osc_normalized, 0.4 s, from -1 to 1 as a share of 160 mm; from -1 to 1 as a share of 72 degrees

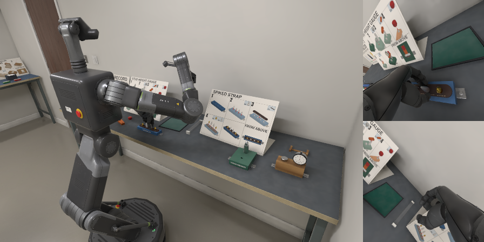R 478 -253 302, 0 1 -100, 97 25 0, 24, tips 15 27 124, 24 66 125, 7 66 125, -10 40 66, -21 39 59. L 355 -19 42, 0 0 -100, -87 -50 0, 22, tips 15 -28 125, 24 -65 125, 7 -65 125, -10 -40 66, -21 -39 59. Base. Camera -498 -951 699, 70 55 -45, 58 -81 -7

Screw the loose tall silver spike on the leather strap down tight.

[0.000, 0.002, 0.000, 0.000, 0.000, 0.000, 0.51, 0.000, 0.000, 0.000, 0.000, 0.000, 0.000, 0.000, 0.000, 0.000, 0.000, 0.000, 0.000, 0.000, 0.000, 0.000, 0.000, 0.000, 0.000, 0.000, 0.000, 0.000, 0.77, -0.001, -0.039, 0.005, 0.000, 0.027, 0.000, 0.000, 0.031, 0.000, 0.000, 0.000, 0.000, 0.000, 0.000, 0.000, 0.000, 0.000, 0.000]
